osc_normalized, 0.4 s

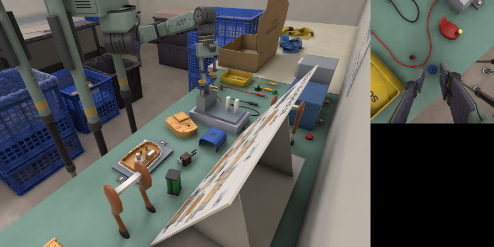R 536 113 42, 13 -26 -96, -89 -46 0, 30. Base. Camera 675 -786 461, -22 78 -58, 97 25 -3

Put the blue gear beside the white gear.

[-0.002, 0.001, -0.092, 0.000, 0.000, 0.000, 0.50, 0.000, 0.000, 0.000]
